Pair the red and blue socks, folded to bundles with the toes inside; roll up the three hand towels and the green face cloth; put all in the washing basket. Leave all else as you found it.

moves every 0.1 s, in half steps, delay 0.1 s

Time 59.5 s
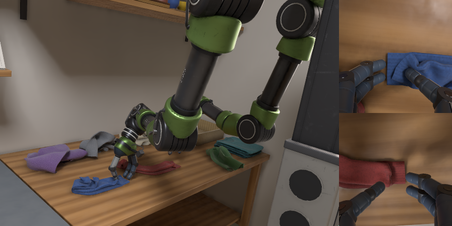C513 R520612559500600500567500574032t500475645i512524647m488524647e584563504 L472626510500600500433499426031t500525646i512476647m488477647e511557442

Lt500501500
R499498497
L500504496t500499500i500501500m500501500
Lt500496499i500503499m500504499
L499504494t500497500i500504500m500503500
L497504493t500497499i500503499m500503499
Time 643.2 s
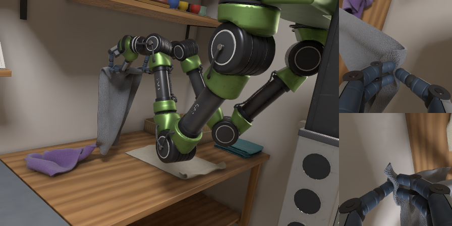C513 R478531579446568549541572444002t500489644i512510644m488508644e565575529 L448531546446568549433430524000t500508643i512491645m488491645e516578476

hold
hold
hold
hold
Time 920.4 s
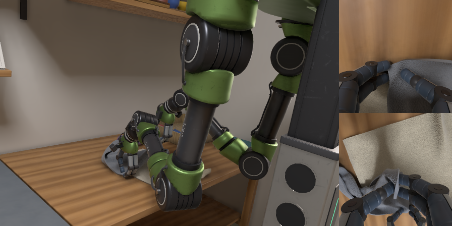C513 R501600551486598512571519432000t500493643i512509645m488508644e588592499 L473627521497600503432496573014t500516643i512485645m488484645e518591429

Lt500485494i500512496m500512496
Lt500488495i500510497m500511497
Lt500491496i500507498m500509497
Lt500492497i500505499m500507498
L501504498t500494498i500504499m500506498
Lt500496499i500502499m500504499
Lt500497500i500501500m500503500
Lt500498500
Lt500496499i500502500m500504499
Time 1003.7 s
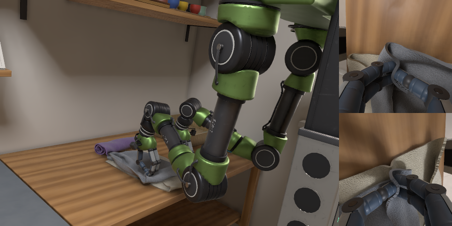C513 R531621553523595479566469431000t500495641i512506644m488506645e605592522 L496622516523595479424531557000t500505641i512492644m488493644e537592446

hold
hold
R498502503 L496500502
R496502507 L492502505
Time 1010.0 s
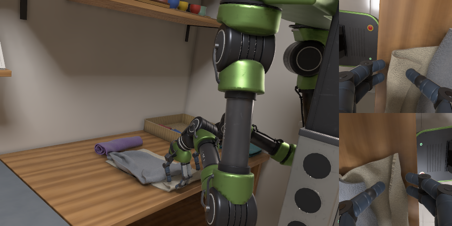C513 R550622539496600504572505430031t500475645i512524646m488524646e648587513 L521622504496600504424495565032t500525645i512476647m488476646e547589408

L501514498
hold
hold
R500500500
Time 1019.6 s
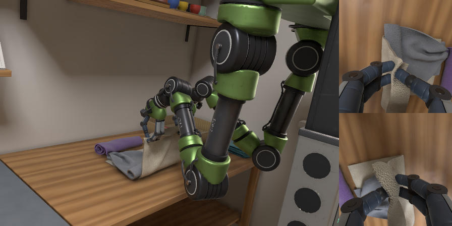C513 R523590561489599510570515430000t500493642i512507644m488508645e605592521 L492591527489599509423485563000t500508642i512491645m488490645e538591448

R459472533504500505500 L461472532505500503500
R459470533506500506500 L461472532504500505500
R461472532 L461472532506498506500
R461474532504500505500 L461474532506498506500
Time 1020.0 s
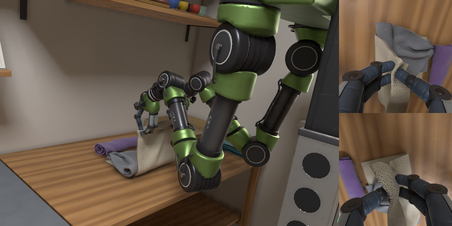C513 R515585568487598512569518430000t500493642i512507644m488508645e596590525 L484586534487598512424482562000t500508642i512491645m488490645e534590455

R461476532504500505500 L462476530
R461478532506500506500 L461478532504500505500
R461478532506500506500 L462480530504500505500
R462480530 L463480531506500506500
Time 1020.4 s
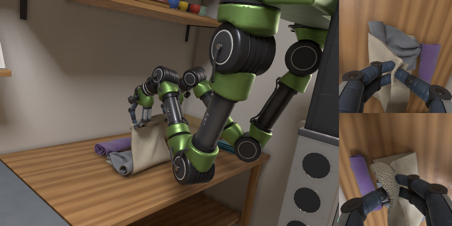C513 R508582573484598514569521431000t500493642i512507644m488508645e589588528 L478583539485598514424479561000t500508642i512491645m488490645e530588462

R463480531504500505500 L463480531506500506500
R463482531504500505500 L463480531506500506500
R462482533506500506500 L462480530
R464482529 L464482529504500505500
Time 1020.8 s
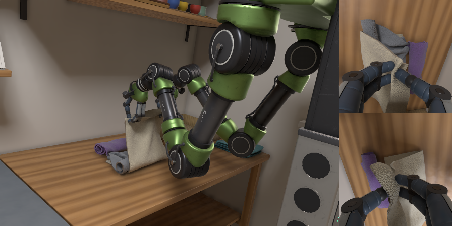C513 R501579578482597516569524431000t500494642i512507644m488508645e583585531 L471579544482597517424475561000t500508642i512491645m488490645e526585467

R475488520 L475486520
R489492510 L489494510
R499496502502500501500
hold
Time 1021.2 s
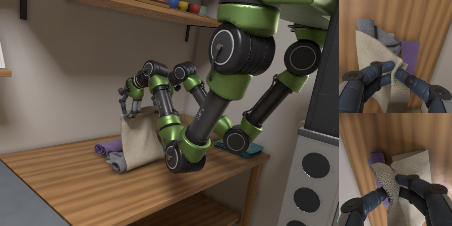C513 R496576583481596518568526432000t500494642i512507644m488508645e579583534 L466577549480596518425473560000t500508642i512491645m488490645e523583470

hold
hold
hold
hold
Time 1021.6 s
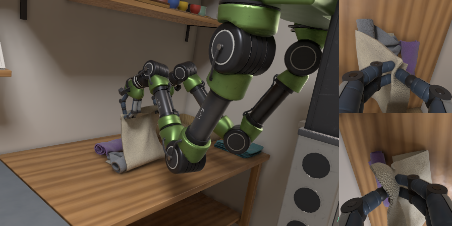C513 R496576583480596519568527432000t500494642i512507644m488508645e579583534 L466577549480596518425473560000t500508642i512491645m488490645e524583470

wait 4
R500498500 L500498500
R490494508501500503500 L490492508502500501500
R480488516502500504500 L479486517503500502500
R471484522504500505500 L470482524505500503500
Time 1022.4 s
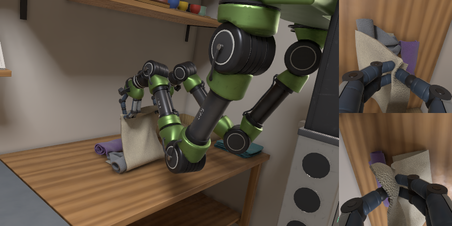C513 R496576583480596519568527432000t500494642i512507644m488508645e579583534 L465577549479596518425473560000t500508642i512491645m488490645e523583470

R469482525504500505500 L467480526504500505500
R469482525506500506500 L465480528504500505500
R469482525506500506500 L468480527506502506500
R470482524506500506500 L468480527506502506500
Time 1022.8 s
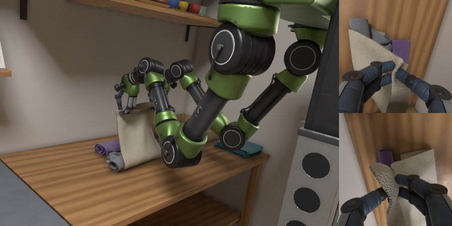C513 R490574588477595521567531433000t500494642i512507644m488508645e575581536 L460574554478595520426470560000t500508642i512491645m488490645e520581474

R470482524504500505500 L468480527506500506500
R469482525504500505500 L468480527504500505500
R469482525504500505500 L468482527504500505500
R469482525506500506500 L469480525504500505500
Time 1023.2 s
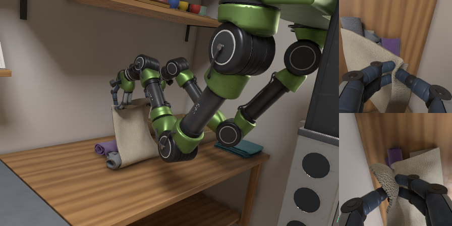C513 R485571591475594523566534433000t500494642i512507644m488508645e572578538 L455571558475594523427466559000t500508642i512491645m488490645e517578478

R470482524 L469482525506500506500
R470482524504500505500 L469480525
R470482524504500505500 L469482525505500503500
R469482525505500508500 L469482525505500503500
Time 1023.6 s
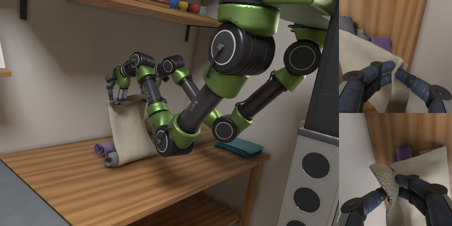C513 R480568596473593525565537434000t500494642i512507644m488508645e568575541 L449568563473593525428463559000t500508642i512491645m488490645e514575481

R472484525 L470484524504500505500
R482488517 L480486516504500505500
hold
R500496500502500501500
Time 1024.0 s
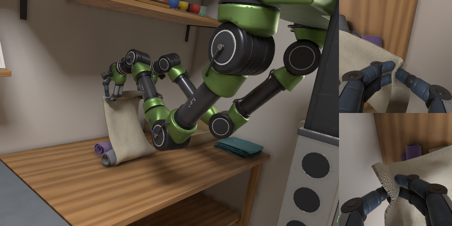C513 R474566601470591527564540435000t500494642i512507644m488507645e565572543 L443566568471592527429460558000t500508642i512491645m488490645e511572484

hold
L501498498
hold
hold
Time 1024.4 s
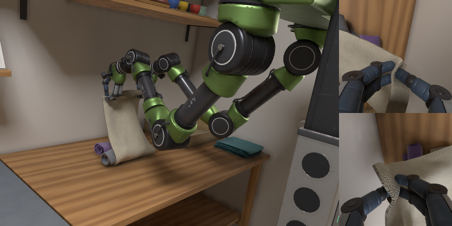C513 R474565601469591527564541435000t500494642i512507644m488507645e565572543 L442565568470591528429459557000t500508642i512491645m488490645e511572484

hold
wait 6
R494494506 L495494504
R485488512502500501500 L489490510502500501500
R479486517502502504500 L481488514502500504500
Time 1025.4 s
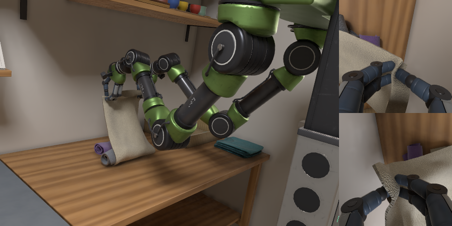C513 R474565601469591527564541435000t500494642i512507644m488507645e564572543 L442565568470591528429459557000t500508642i512491645m488490645e511571484

R478484519 L481488514502500504500
R478484519502500504500 L481488514504500505500
R478482519505500503500 L481486514
R478482519505500503500 L481486514504500505500
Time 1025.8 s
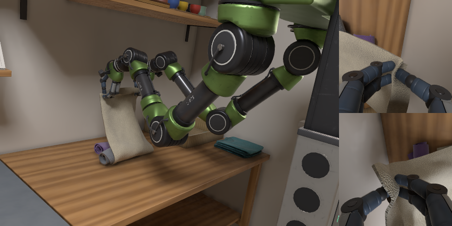C513 R469563605468590529563543435000t500494642i512507644m488507645e562569545 L439563571468590529430457557000t500508642i512491645m488490645e509569486

R478484519 L480484516
R476482518504500505500 L480486516504500505500
R475480520504500505500 L482484517
R477480521504500505500 L482484517504500505500
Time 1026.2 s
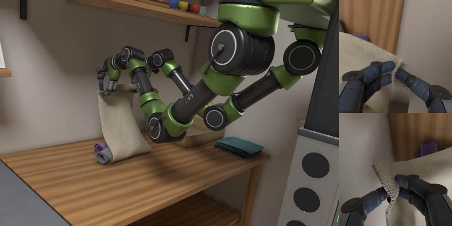C513 R466561608467589530563545436000t500494642i512507644m488507645e559566547 L435561574467589530431455556000t500508642i512491645m488490645e507567488

R477478521504500505500 L482482517504500505500
R477480521504500505500 L481482519506500506500
R478480519504500505500 L482482517
R486484515 L488488511
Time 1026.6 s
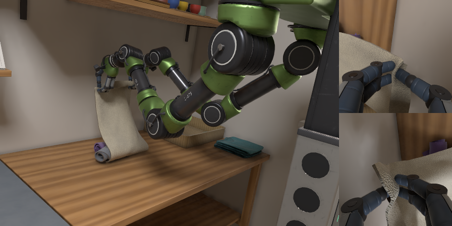C513 R461558612465588532561548437000t500494642i512507644m488507645e556563549 L432559577464588532432452555000t500508642i512491645m488490645e505564490

hold
L500494500502500501500
hold
R502498497
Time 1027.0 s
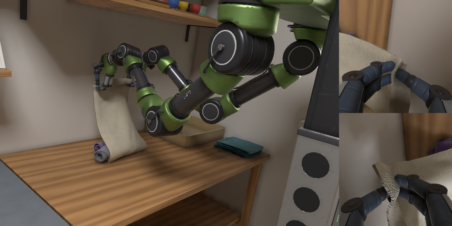C513 R458555615463587533561550438000t500494642i512507644m488507645e555561550 L429557580463587533432450554000t500508642i512491645m488490645e504563491

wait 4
R504498498
hold
hold
hold
R502478497504500505500 L502480497504500505500
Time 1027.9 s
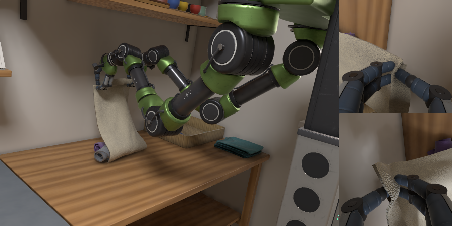C513 R459555614463587534561550438000t500494642i512507644m488507645e555561550 L429557579463587534432450554000t500508642i512491645m488490645e504563491

R505458496508500510500 L502460497509500508500
R507446493510500514500 L503446495511498512500
R511444490513500513500 L507442493511498512500
R514446485511500512500 L511446490511500512500
